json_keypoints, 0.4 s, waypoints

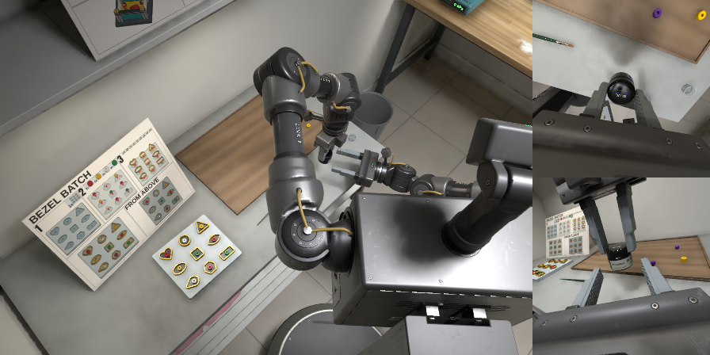R 529 98 87, 26 97 0, 97 -26 0, 62. L 539 140 118, 0 0 -100, 80 -60 0, 42. Base. Camera -264 350 1267, 52 -2 -86, 4 -100 4
{"right": {"points": [498.2, -18.2, 87.1, 489.7, 108.3, 87.4, 568.7, 87.1, 87.5]}, "left": {"points": [538.9, 139.7, 237.9, 563.9, 121.3, 117.9, 514.3, 158.3, 117.9]}, "base": [0.0, 0.0, 0.000]}

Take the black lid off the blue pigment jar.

{"right": {"points": [508.4, 22.5, 89.1, 500.4, 149.0, 88.6, 579.3, 127.6, 88.8]}, "left": {"points": [538.4, 139.8, 237.7, 560.2, 123.7, 117.8, 516.9, 156.0, 117.7]}}
